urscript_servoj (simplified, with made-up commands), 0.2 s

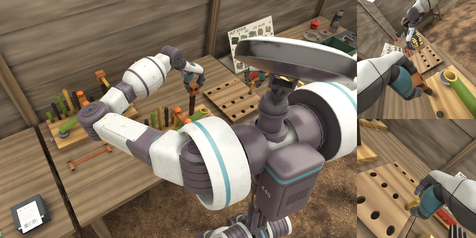R joints 36 68 -37 95 75 -45 -10, 648 -480 899, 0 -1 -100, 90 43 0, 41, tips 21 27 153, 30 89 154, 6 89 155. L joints 79 32 -75 101 83 -60 -17, 628 -70 1030, -1 -1 -100, -17 98 -1, 38, tips 22 -28 153, 30 -86 155, 6 -87 154. Torso joints 551. Base. Camera -297 423 1985, 60 -26 -76, -39 -92 1
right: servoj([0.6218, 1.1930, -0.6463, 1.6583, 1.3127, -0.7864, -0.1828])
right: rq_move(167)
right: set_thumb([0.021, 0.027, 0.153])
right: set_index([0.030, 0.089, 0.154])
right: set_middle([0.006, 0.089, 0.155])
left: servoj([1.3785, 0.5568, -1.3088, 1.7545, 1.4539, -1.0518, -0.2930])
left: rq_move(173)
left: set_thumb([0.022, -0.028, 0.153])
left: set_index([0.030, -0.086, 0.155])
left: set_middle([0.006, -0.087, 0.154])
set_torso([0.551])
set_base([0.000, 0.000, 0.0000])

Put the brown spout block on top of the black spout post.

right: set_middle([0.006, 0.088, 0.155])
left: servoj([1.3753, 0.5559, -1.3100, 1.7531, 1.4507, -1.0492, -0.2938])
left: rq_move(204)
left: set_thumb([0.024, -0.054, 0.146])
left: set_index([0.030, -0.069, 0.150])
left: set_middle([0.007, -0.077, 0.151])
